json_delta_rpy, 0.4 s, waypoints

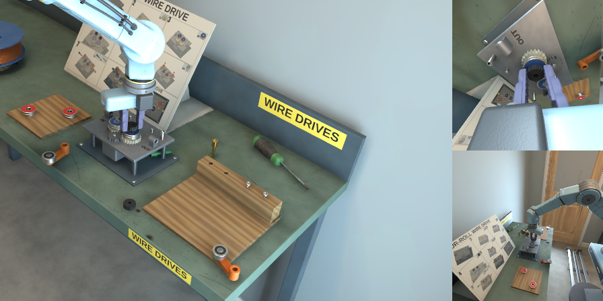R 637 38 95, -2 1 -100, -94 35 2, 24. Base. Camera -2 -619 707, 68 44 -59, 62 -77 14

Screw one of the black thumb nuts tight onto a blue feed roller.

{"arm": {"position": {"x": -5.2, "y": -6.3, "z": -2.0}, "rotation": {"roll": -1.1, "pitch": 0.4, "yaw": -35.4}, "grip": 0.00}}
